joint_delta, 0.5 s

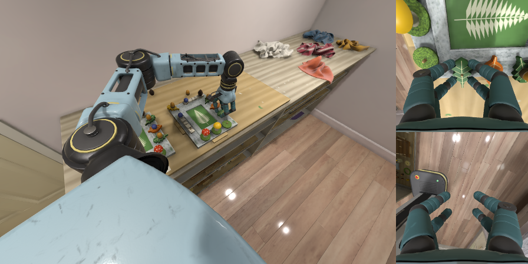R joints 101 105 -89 132 -84 100 -74, 308 -398 970, 0 0 -100, 19 -98 0, 40, tips 18 -28 131, 19 28 131, -19 28 131, -19 -28 131. L joints 89 59 -92 95 89 -87 -66, 501 299 898, 0 0 -100, 22 98 0, 21, tips 19 18 130, 19 -20 130, -19 -17 130, -19 18 131. Torso joints 651. Base. Head 46 53. Camera 104 53 1343, 41 43 -80, 72 -69 0

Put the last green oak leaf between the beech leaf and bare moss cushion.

R500500500500500500500501t500500500i500500500m500500500r500500500 L494499498498496507499505t500503500i500498500m500498500r500502500 B500500500 E500500
